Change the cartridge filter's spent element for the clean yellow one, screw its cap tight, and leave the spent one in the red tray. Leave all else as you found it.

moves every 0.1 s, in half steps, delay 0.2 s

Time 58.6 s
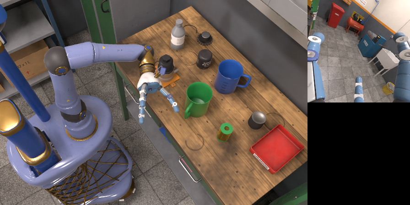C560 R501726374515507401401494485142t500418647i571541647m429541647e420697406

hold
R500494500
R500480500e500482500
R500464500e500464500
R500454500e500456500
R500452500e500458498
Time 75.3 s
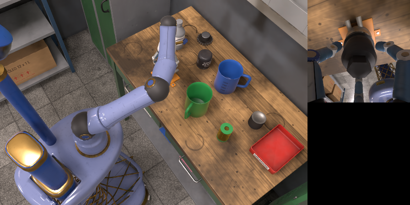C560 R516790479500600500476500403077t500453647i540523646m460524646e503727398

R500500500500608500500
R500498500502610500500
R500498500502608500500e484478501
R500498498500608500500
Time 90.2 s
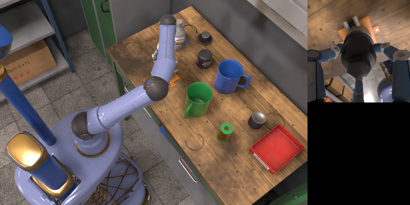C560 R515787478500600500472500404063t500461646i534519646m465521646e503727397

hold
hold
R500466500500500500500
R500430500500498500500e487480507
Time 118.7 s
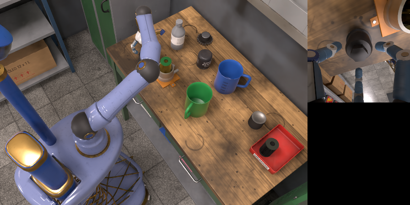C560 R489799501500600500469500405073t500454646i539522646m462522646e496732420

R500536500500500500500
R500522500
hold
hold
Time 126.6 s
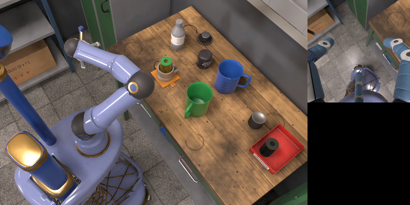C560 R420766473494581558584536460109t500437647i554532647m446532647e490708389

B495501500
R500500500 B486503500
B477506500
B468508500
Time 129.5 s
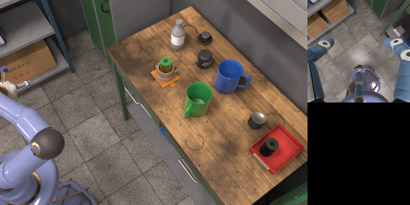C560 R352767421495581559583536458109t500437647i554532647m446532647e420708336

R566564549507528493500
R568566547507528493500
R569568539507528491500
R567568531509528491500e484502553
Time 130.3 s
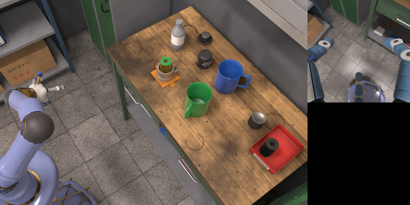C560 R379794438525574562566534433109t500437647i554532647m446532647e412704349

R562578493507530491500
R559578487507528493500
R559578479507528491500
R558580471507528491500e528578546
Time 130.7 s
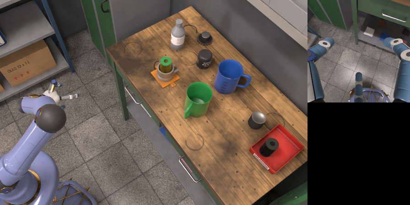C560 R395812438543569558550536421109t500437647i554532647m446532647e418718364

R557582463507528493500e529584538
R557582455507528493500e527586532
R554582453507528491500e524586528
R552580452507528491500e520586524
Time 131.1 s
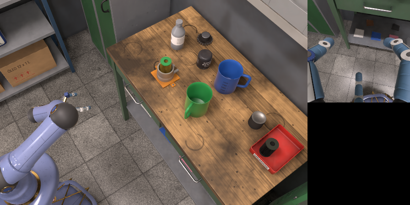C560 R408829431557563552535538414109t500437647i554532647m446532647e424734372

R543566460505522494500e515570515
R530546471504516496500e509552509
R517524483
R505508494
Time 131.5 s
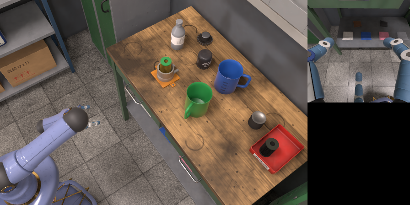C560 R418844422569558544522541411109t500437647i554532647m446532647e428749375

hold
hold
hold
R500502500
R500508500e500510500
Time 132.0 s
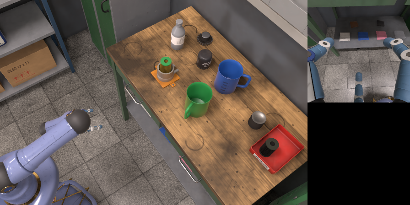C560 R419846421570558542520541411109t500437647i554532647m446532647e428750375

R500516500e500520500
R500522500e500526500
R500528500e498530502
R500534500e498534502
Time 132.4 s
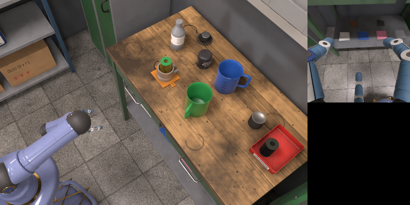C560 R419849421570558542520541411109t500437647i554532647m446532647e428754375

R500540500e498540502
R500544500e496542504
R500542500e498542502
R500536500e498538500
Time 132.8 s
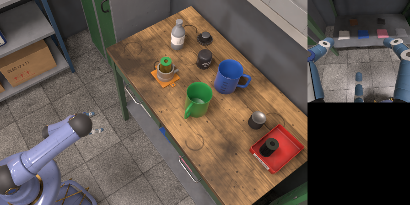C560 R420858421570558542520541411109t500437647i554532647m446532647e428762376

R500538500e500540500
R498536500e500538500
R500536500e500538500
R500534498e500536500
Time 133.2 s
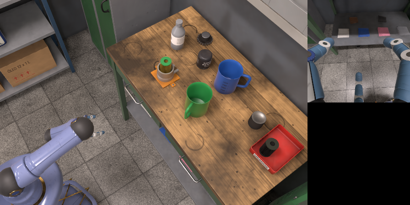C560 R419866421570558542520541411109t500437647i554532647m446532647e428770376

R500530500e500532500
R500528500e498530500
R500532500e498534500
R500534500e498536500
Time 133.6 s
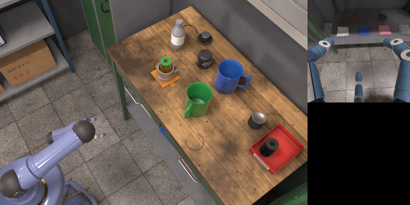C560 R419873421570558542520541411109t500437647i554532647m446532647e428777376

R500536500e500538500
R500534500e500536500
R500532500e500534500
R500530500e498532500
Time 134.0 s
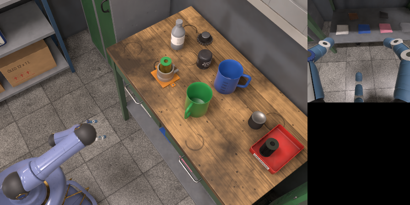C560 R419881421570558542520541411109t500437647i554532647m446532647e428785376

R500534500e498534500
R500540500e498542500
R500542500e500544500
R500540500e500540500
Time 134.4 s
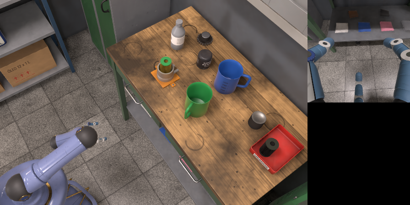C560 R419889421570558542520541411109t500437647i554532647m446532647e428793376

R500538498e498542500
R500540498e500542500
R500536500e500538500
R500536500e498536502
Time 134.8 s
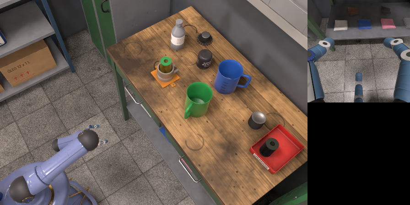C560 R419896421570558542520541411109t500437647i554532647m446532647e428799376

R500534500e498534502
R500528500e500530498
R500534500e500538498
R500540500e498542500
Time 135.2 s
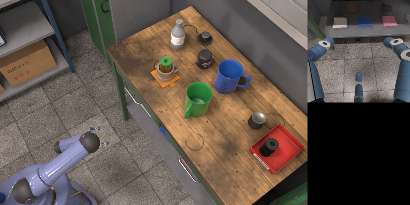C560 R419904421570558542520541411109t500437647i554532647m446532647e428808376

R500542500e498544502
R500536500e498538502
R500532500e498534500
R500536500e498536500
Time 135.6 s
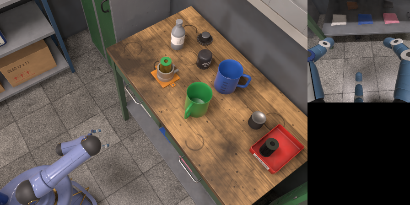C560 R419912421570558542520541411109t500437647i554532647m446532647e428815376

R500542500e500542500
R500538500e500542500
R500534500e500536500
R500532500e500534500
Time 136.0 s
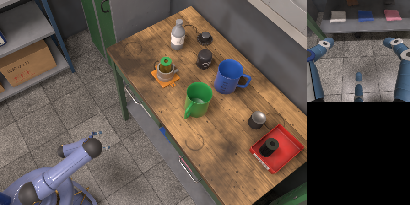C560 R419921421570558542520541411109t500437647i554532647m446532647e428825376

R500530500e498530500
R500534500e498536500
R500540500e500542500
R500538500e500540500
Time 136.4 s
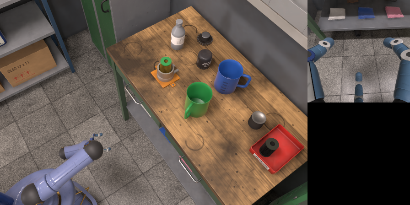C560 R419928421570558542520541411109t500437647i554532647m446532647e428832376

R500534500e500536500
R500532500e500532500
R500530500e500532500
R500530500e498530500
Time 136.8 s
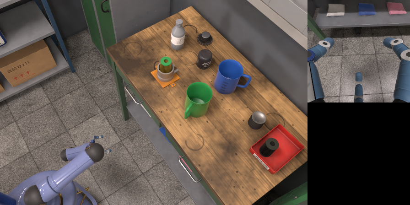C560 R419936421570558542520541411109t500437647i554532647m446532647e428840376

R500532498e500534498
R500532498e500534498
R500526500e500528498
R500520502e500522498
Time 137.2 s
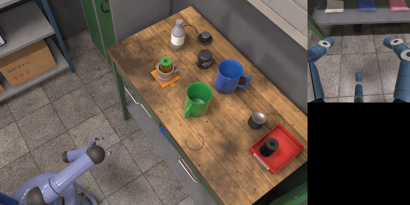C560 R419942420570558542520541411109t500437647i554532647m446532647e428845376

R502512500e500516498
R502506500
R500502500
hold
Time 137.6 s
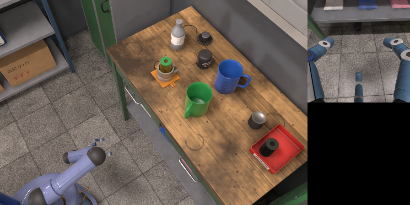C560 R419946421570558542520541411109t500437647i554532647m446532647e428850375

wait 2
R500506500e498508500
R500516500e498518500
R500530500e500532500
R500542500e498542504
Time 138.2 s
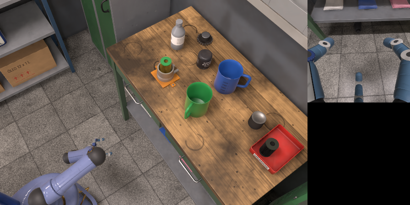C560 R419946421570558542520541411109t500437647i554532647m446532647e428851375

R500546500e498546504
R500542500e498542502
R500538500e500540500
R500536500e500536500
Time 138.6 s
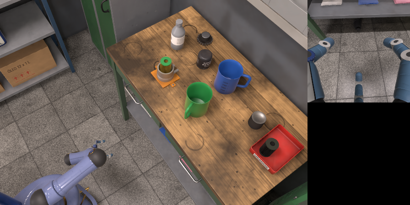C560 R419956421570558542520541411109t500437647i554532647m446532647e428861376

R500534500e498534500
R500538500e498540500
R500542500e500544500
R500542500e500542502
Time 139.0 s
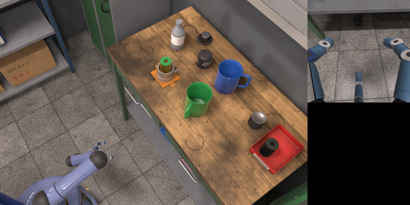C560 R419964421570558542520541411109t500437647i554532647m446532647e428869376

R500532500e498534500
R500532500e500534498
R500532498e500536498
R500522500e500528496
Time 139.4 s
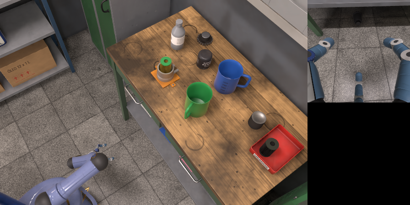C560 R419972421570558542520541411109t500437647i554532647m446532647e428877376

R500510500
hold
hold
hold
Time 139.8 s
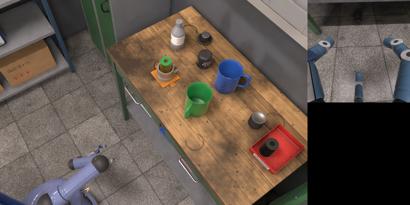C560 R419976421570558542520541411109t500437647i554532647m446532647e428880375

hold
B501499500
B506494500
B514485500
B523475500
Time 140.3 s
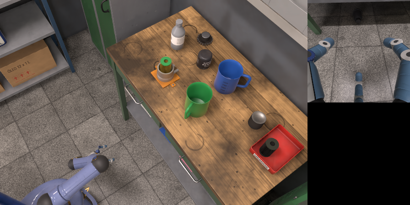C560 R420976421570558542520541411109t500437647i554532647m446532647e429880375

B530466500
B536460500
B541456500
B543454500
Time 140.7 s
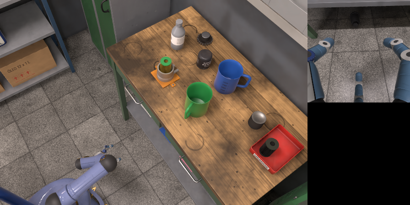C560 R436976421570558542520541411109t500437647i554532647m446532647e448880376

B543454500
B540456500
B536461500
B530467500
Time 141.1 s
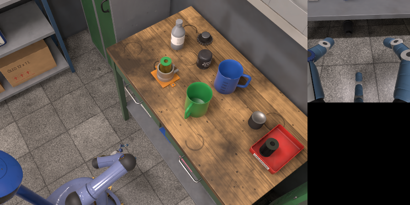C560 R463976423570558542520541411109t500437647i554532647m446532647e474880378

B523475500
B514485500
hold
hold
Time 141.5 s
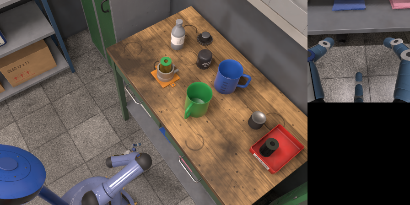C560 R480976424570558542520541411109t500437647i554532647m446532647e489880378

hold
hold
R498510506506502502500
R497522514514506505500
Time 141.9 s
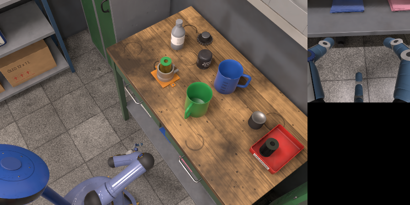C560 R481976424570558542520541411109t500437647i554532647m446532647e490880378

R496534524523510508500
R494544531529512510500e484544529
R493550533531514512500e469540543
R493550535533514511500e466534545
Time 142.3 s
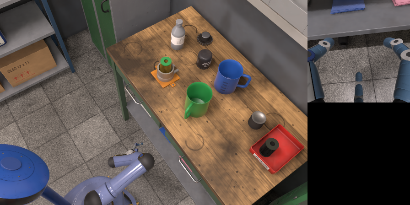C560 R480980427570556545515550415109t500437647i554532647m446532647e490886380

R493550535533514511500e460536545
R493550535533514511500e457538544
R493548535531512512500
R493548535531512514500e451540538
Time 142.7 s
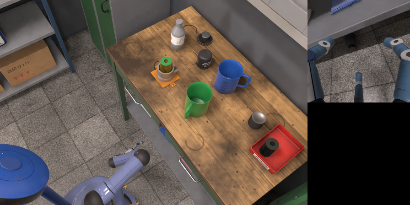C560 R479992436571549550500572430109t500437647i554532647m446532647e480897392

R495550533533514513500e441534543
R493548535533514511500e441544537
R493550535531514512500e446548528
R495550535531514512500e444548525
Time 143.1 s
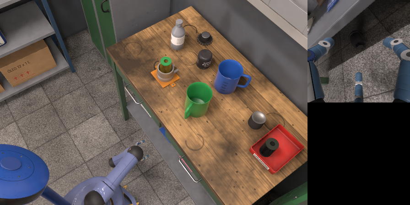C560 R478999443573542554486586451109t500437647i554532647m446532647e469907400

R503548536527512512500e445544520
R513546541523510510500e449540516
R532546546517508507500e447536514
R546544546510504503500e447532512
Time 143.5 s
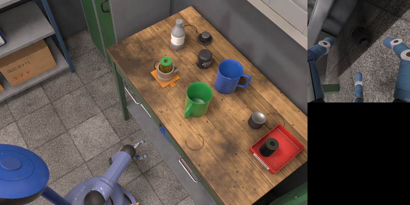C560 R478999451575536555476593473109t500437647i554532647m446532647e458917404

R548534542504502504500e460526507
R541524533e478518502
R524512520e488510501
hold
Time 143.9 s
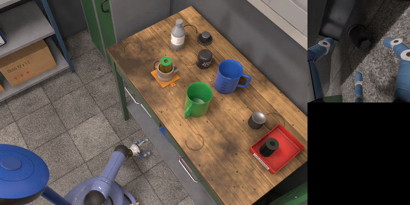C560 R486999459576533555473594480109t500437647i554532647m446532647e450922406

hold
hold
hold
hold
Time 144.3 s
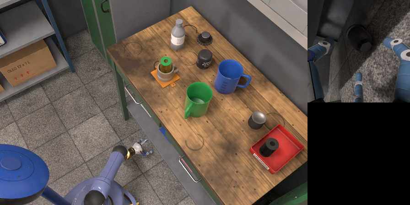C560 R489999462576534555472594480109t500437647i554532647m446532647e448924406

R502500498
hold
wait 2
R511504507e492506501
R521506516e486510501
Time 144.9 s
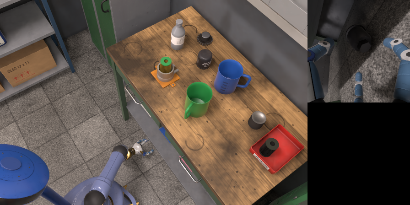C560 R490999462576534555472594480109t500437647i554532647m446532647e449923406

R536508525500498500500e494516496
R547508532t500504500i499499500m502498500e505524492
R549510534t500505500i498499500e513528485
R547508532t500510500i491495501m509495501e515530483
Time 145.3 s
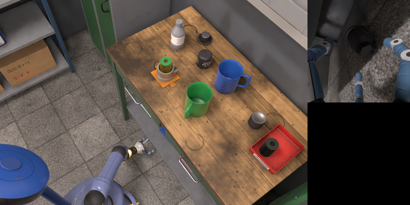C560 R494999465576534555472594480109t500437647i554532647m446532647e447926406

R540504529t500501500i498498500m502499500e513526485
R536502525t500503500i494496500m507496500
R528502520t500496499i502501499m498501499
R519500514t500497500
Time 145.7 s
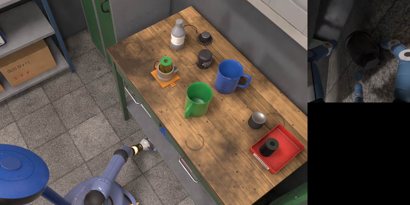C560 R505999472576534555472594480097t500444647i549529647m451528647e450933402

Rt500497500
R504498504m498501500
hold
R500500500t500505500i497498500m503498500
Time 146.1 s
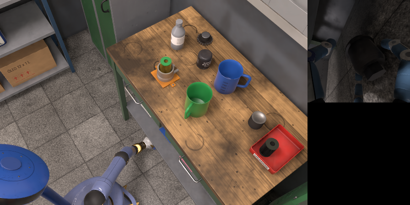C560 R509999475576534555472594480100t500441647i550529647m450529646e450935400

Rt500510500i492496500m508495500
Rt500512500i489494500m511494500
Ri489494500m511494500
Rt500505500i496497500m505498500
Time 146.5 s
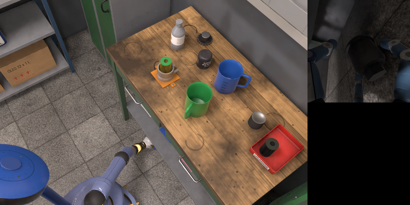C560 R509999475576535556472594480090t500448647i546527646m454526646e450935400

Rt500504500i501500500m500501500
Rt500504500i501501500m500501500
Ri494497499m506497499
Rt500507498i486492498m514492498
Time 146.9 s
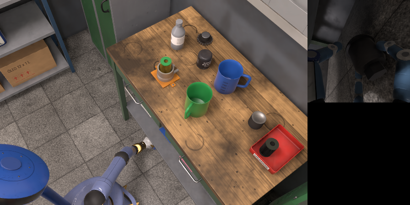C560 R509999475576535556472594480079t500455647i543524647m458524646e450935400

Rt500512497i479488496m520488496
Rt500512497i478489495m521489495
hold
Rt500491503i496502501m504502501
